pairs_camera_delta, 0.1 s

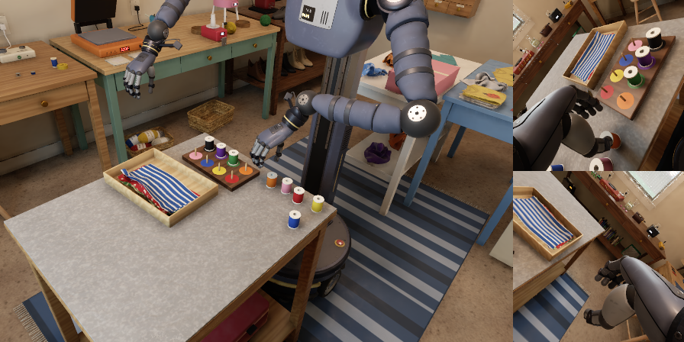R -403 -281 1304, -11 85 52, -45 43 -78, 52, tips 15 13 124, 21 80 125, 3 80 126, -13 80 122, -27 83 109. L 33 -38 1161, -7 80 59, 95 -13 29, 47, tips 15 -15 124, 21 -78 126, 4 -78 125, -13 -78 122, -28 -80 109. Base. Camera 1525, 7 -80 -59

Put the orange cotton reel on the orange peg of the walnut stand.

R: position x=+0 y=+0 z=+0 grip=-1 thumb thumb_x=+0 thumb_y=+0 thumb_z=+0 index index_x=+0 index_y=+0 index_z=+0 middle middle_x=+0 middle_y=+0 middle_z=+0 ring ring_x=+0 ring_y=+0 ring_z=+0 little little_x=+0 little_y=+0 little_z=+0 | L: position x=+13 y=+12 z=-4 grip=+1 thumb thumb_x=+0 thumb_y=+0 thumb_z=+0 index index_x=+0 index_y=+0 index_z=+0 middle middle_x=+0 middle_y=+0 middle_z=+0 ring ring_x=+0 ring_y=+0 ring_z=+0 little little_x=+0 little_y=+0 little_z=+1 | base forward=+0 left=+0 turn_left=+0.0
